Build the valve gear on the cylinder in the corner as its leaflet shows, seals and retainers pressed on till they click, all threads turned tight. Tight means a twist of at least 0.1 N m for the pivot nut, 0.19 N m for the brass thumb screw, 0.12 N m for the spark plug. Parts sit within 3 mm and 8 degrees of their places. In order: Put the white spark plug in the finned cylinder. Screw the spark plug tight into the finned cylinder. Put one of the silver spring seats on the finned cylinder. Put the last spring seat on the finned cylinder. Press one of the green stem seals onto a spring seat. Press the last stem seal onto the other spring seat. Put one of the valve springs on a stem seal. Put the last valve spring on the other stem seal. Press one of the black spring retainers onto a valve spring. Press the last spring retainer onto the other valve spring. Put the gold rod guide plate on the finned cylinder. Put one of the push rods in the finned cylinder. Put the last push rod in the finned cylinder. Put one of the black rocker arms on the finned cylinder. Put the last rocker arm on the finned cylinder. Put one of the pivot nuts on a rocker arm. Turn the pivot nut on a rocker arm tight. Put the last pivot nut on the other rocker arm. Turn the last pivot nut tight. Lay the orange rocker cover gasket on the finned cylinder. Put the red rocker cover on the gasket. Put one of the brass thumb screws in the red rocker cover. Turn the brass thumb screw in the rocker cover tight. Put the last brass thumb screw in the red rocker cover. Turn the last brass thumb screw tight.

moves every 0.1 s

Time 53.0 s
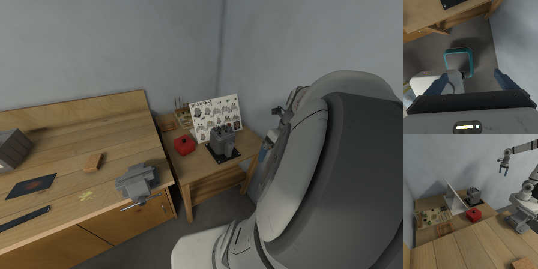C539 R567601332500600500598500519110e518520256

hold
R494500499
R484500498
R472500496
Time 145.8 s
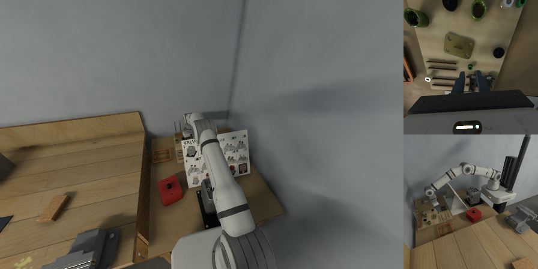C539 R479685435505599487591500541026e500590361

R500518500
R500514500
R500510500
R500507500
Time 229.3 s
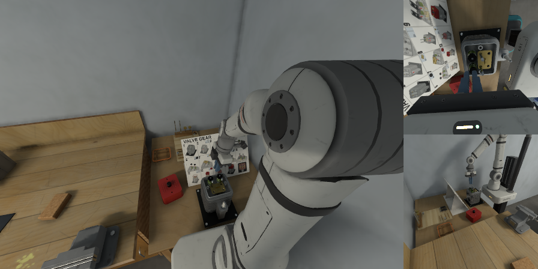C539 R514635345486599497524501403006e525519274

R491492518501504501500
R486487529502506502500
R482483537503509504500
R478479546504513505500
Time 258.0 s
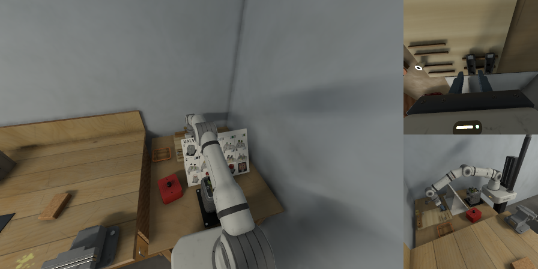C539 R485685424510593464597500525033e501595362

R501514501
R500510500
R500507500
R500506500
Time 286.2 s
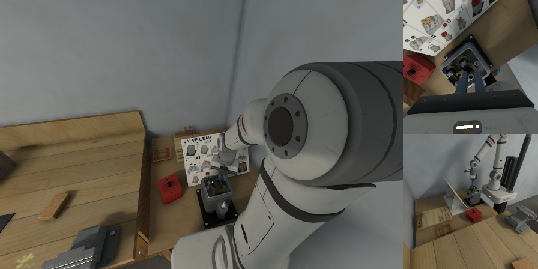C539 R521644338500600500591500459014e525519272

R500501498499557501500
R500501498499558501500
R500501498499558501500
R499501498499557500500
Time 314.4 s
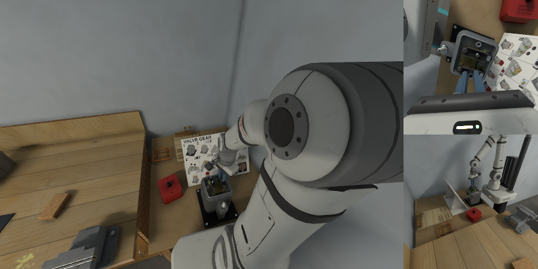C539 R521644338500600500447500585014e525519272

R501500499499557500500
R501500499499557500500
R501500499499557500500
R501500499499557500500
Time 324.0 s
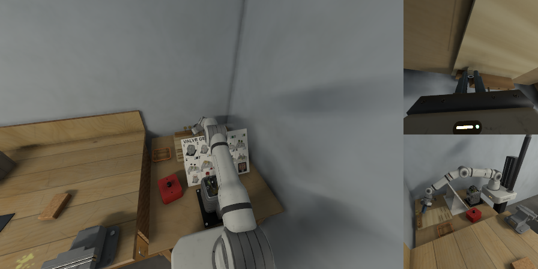C539 R481687475465583543423500436014e514601366

R502469491503492494500
R504462483505485488500
R505454474507477483500
R506449467508470479500
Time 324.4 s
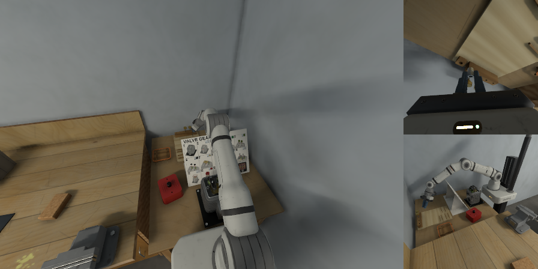C539 R483673469469585542439516423014e513583361

R508448462508466476500
R509449460507465475500
R509452458506464474500
R509453457505462474500
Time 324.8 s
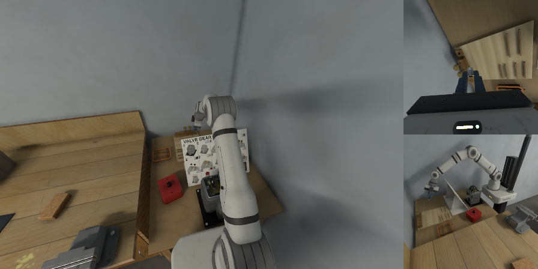C539 R487650450481590539501540408014e513559347

R509455455503461473500
R510458453502460473500
R511461452500459473500
R511464451498459473500
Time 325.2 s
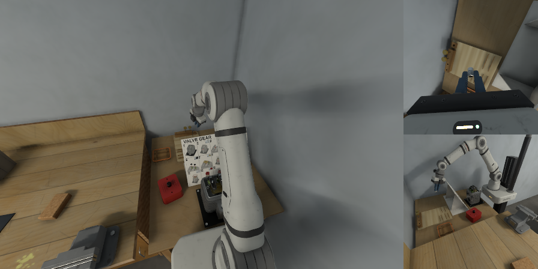C539 R491633431496594534564529429014e512541330

R511468450496459474500
R511472448495459474500
R512476447493459475500
R512479446490459475500
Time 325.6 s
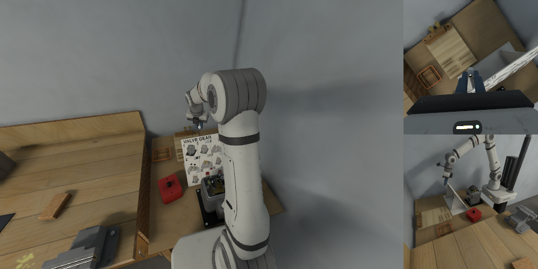C539 R495621409512595529597495478014e513530312

R512483445488459476500
R513487443486459477500
R514492441484460478500
R514496440482460478500
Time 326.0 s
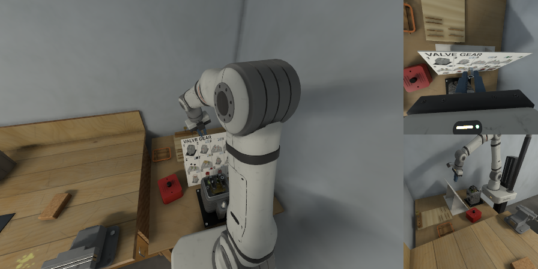C539 R500617385528594521585466539014e515523296

R513501440480461479500
R514505439478462480500
R514511438477463482500
R514516439476465484500
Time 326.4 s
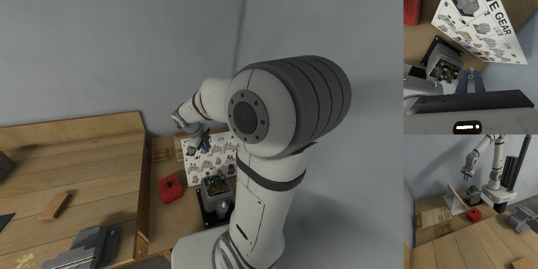C539 R506620359544589512540468586014e517520283

R514521441475469486500
R513524446476472488500
R510525455480478491500
R508524466485485494500
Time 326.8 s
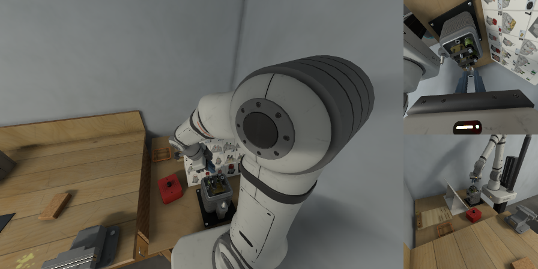C539 R510630339555584504502494600014e518520278

R505522481490492497500
R502519493
R500511498499499500500
hold
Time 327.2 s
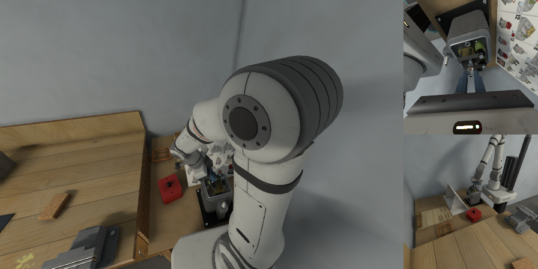C539 R511636335556583501497500600014e516520281

R500500499
hold
R499500501
R498501502
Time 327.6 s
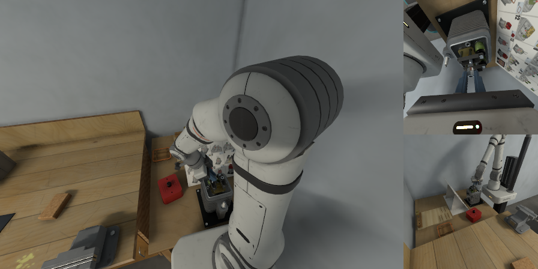C539 R511636335556583502497500600014e515520281

R497503503
R497507502
R499509501
R500510500
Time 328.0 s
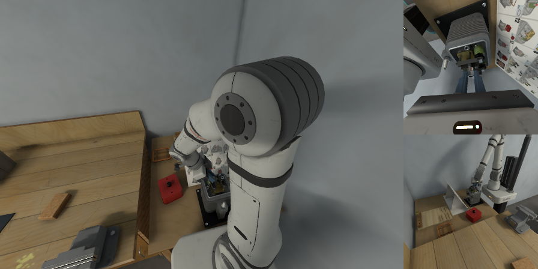C539 R510639336556583502497500600014e513521284

R500511500
R500510500
R501508501
R501504501
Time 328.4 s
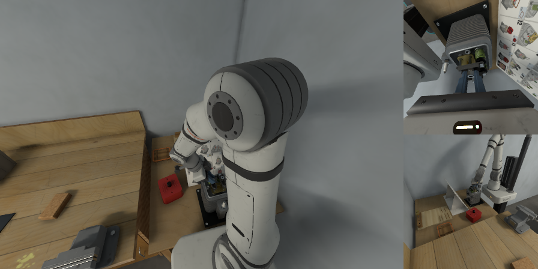C539 R510642336556583501497500600014e512522287

hold
hold
R501503501500500501512
hold
hold
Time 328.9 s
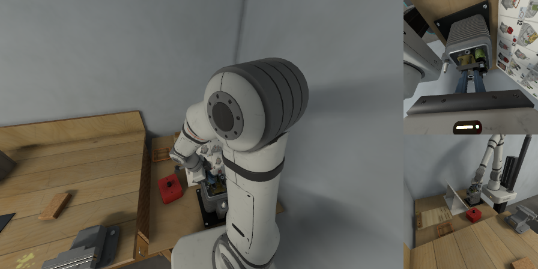C539 R509642336556583501497500600018e511522287

R501502501500500500500
hold
hold
R500499500500500506500
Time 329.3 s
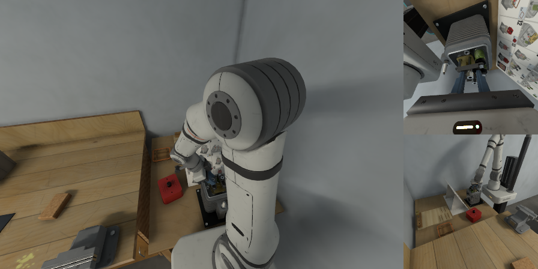C539 R510643336556583501497500600026e511522288

R499499500499500516500
R499498499499500524500
R498499500500500527500
R498501500500500527500
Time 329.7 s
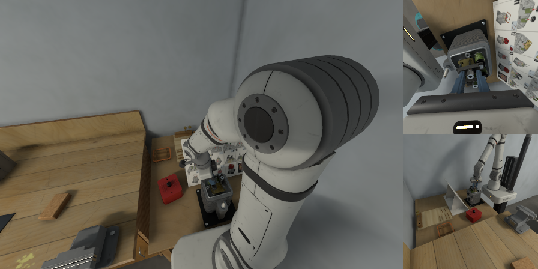C539 R509643336529596500497501600026e520520277

R498502501499501527500
R499502501499490521500
R499500502499471510500
R499500500500457502500
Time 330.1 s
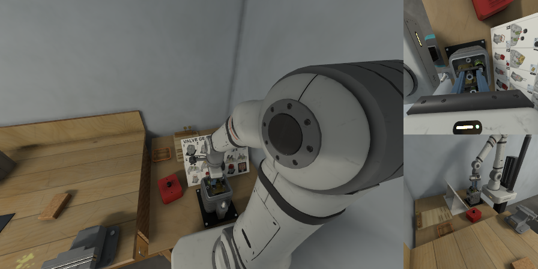C539 R509644336500600500479500598026e524519272

R499500500500452500500
R500500500500451500500
R500500500500452500500
R500500500500462500474
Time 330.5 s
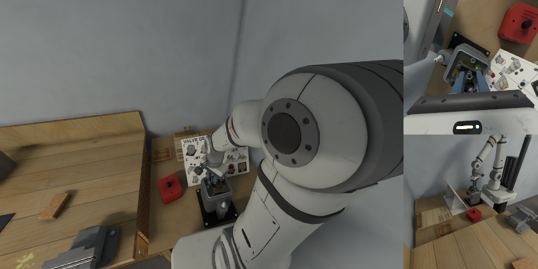C539 R509644336500600500421500561026e524519272

R500500499500481500500
hold
R500500500
hold
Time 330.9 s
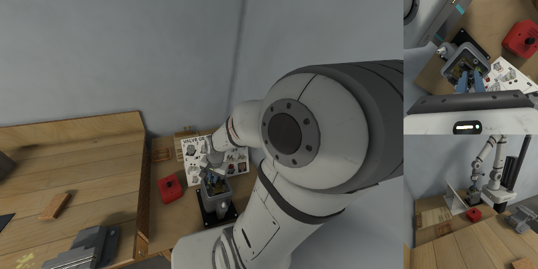C539 R509644336500600499412500547014e524519272

hold
R498500501501513500500
R498500501501534500500
R498500501500551500500
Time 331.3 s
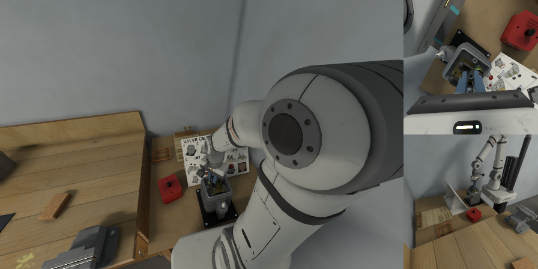C539 R509644336500600500424500565014e524519272

R498500501500557500500
R497500502500558500500
R497500502500558500500
R497500502500558500500
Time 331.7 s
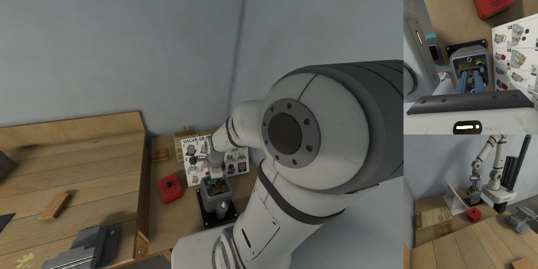C539 R509644336501600499496501600014e524519272

R497500502501557500500
R497500503501557500500
R497500503501558501500
R497500503501558501500
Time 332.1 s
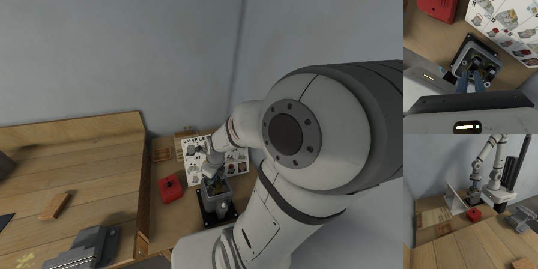C539 R509644335501600499570500571014e524519272

R497500504501558501500
R498500504501558501500
R498500504501558500500
R498500504501558500500
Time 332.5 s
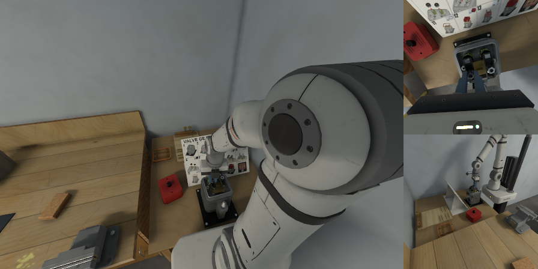C539 R509644335501600499600499496014e524519272

R499500504501558500500
R499499504501558500500
R499499504501557500500
R500499504501557500500
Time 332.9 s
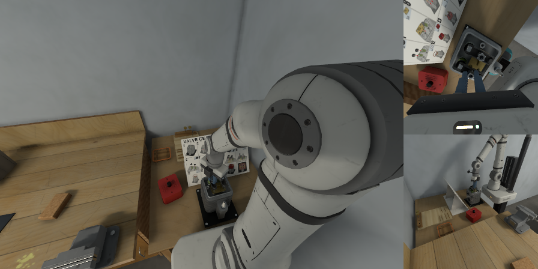C539 R509644335500600499565499424014e524519272

R500499504501558500500
R500499503501558500500
R500499503500558500500
R500499503500558500500
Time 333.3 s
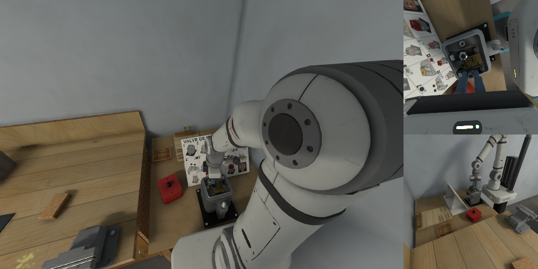C539 R509644335500600499488499401014e524519272

R500499502500558500500
R500499502500557499500
R500499502500557499500
R500499502500545500500
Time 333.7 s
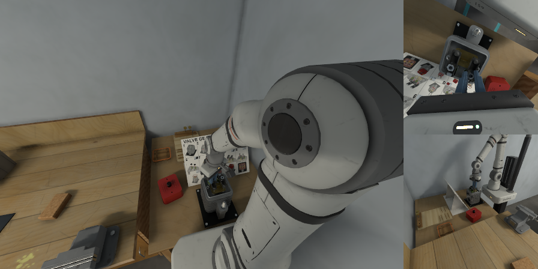C539 R509644336500600500419500441014e524519272

R500499501500524500500
hold
hold
R499499501
R499499501500501500512
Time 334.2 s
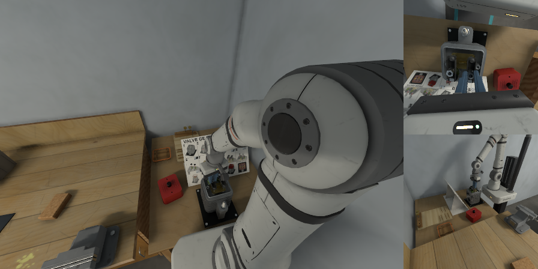C539 R509644336500600500409500459014e524519272

hold
hold
R500499501500500500500
R500500500
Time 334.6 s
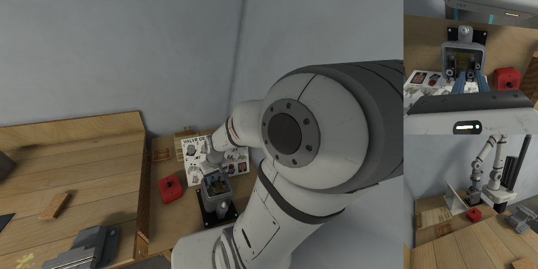C539 R509643336500600500409500459026e524519272

hold
R500500499500488500500
R501500500500466500500
R501500500500450500500
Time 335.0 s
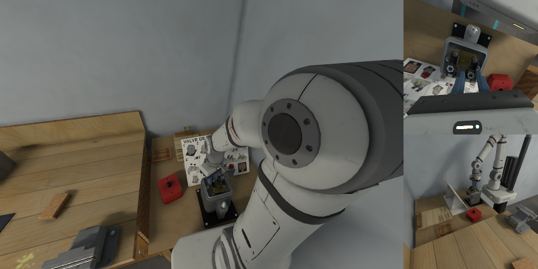C539 R509644336500600500426500433026e524519272

R500500500500444500500
R499500500500443500500
R500500500500444500500
R500500500500444500500
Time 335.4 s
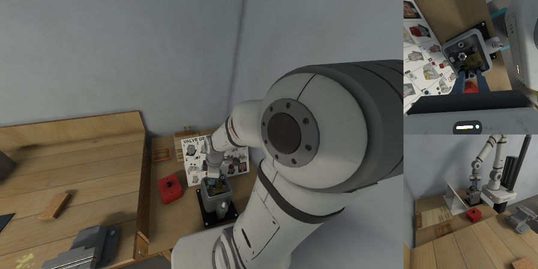C539 R509644336500600500499500400026e524519272

R500500500500444500500
R500500500500444500500
R500500500500444500500
R500500500500443500500
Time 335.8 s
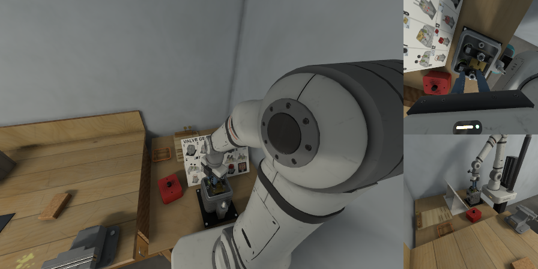C539 R509644336500600500573500431026e524519272

R500499500500443500500
R500499500500444500500
R500500500500444500500
R500500500500444500500
